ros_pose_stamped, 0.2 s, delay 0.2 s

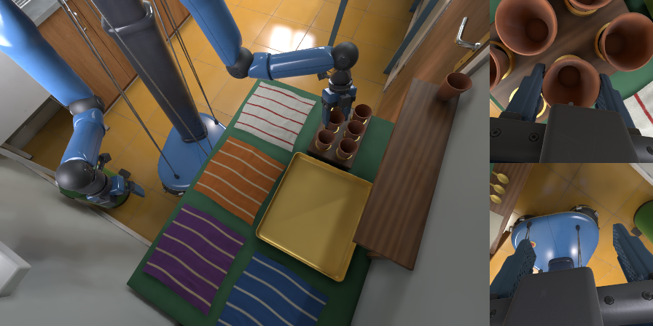R 428 -170 81, 0 0 -100, 0 -100 0, 94. L 365 594 79, 34 1 -94, 1 -100 -1, 61. Base. Camera 727 216 796, -38 3 -92, 27 96 -8
right_pose: {position: {x: 0.4281, y: -0.1699, z: 0.0812}, orientation: {x: 1.000, y: 0.000, z: 0.000, w: 0.000}}
right_gripper: {position: 0.0940}
left_pose: {position: {x: 0.3650, y: 0.5942, z: 0.0794}, orientation: {x: -0.985, y: -0.004, z: -0.175, w: 0.004}}
left_gripper: {position: 0.0606}
base: {forward: 0.0000, left: 0.0000, turn_left: 0.000}

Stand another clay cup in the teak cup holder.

right_pose: {position: {x: 0.4280, y: -0.1701, z: 0.0813}, orientation: {x: 1.000, y: 0.000, z: 0.000, w: 0.000}}
left_pose: {position: {x: 0.3646, y: 0.5937, z: 0.0692}, orientation: {x: -0.985, y: -0.004, z: -0.175, w: 0.004}}
left_gripper: {position: 0.0559}
